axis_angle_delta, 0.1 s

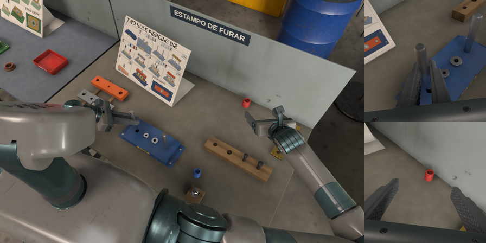R 645 -329 209, 75 34 -57, 42 -91 1, 100. L 502 169 115, 49 -66 -58, -80 -60 1, 15. Base. Camera -22 -252 1051, 52 20 -83, 34 -94 -1

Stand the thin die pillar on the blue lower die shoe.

right position: 0.0 0.0 0.0
left position: 0.0 0.0 -0.3; rotation: 0.66 0.32 0.68 0.7; gripper: 0.0
base: 0.0 0.0 0.0
